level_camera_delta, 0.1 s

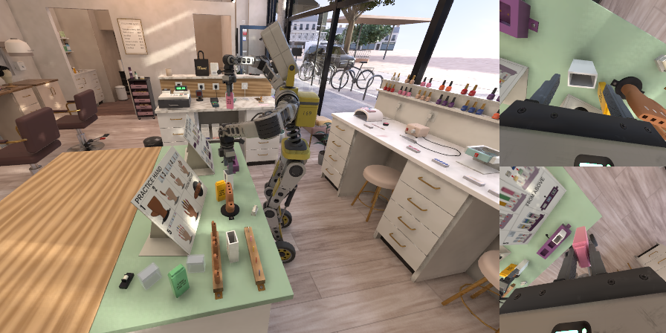R -133 298 1484, 0 100 0, 34 0 94, 23. L -103 564 942, 0 100 0, 36 0 -93, 82. Base. Camera 696, 1 51 86, 100 -2 0

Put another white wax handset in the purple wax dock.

R500500500500500500477 L500505500499493501500 B500500500
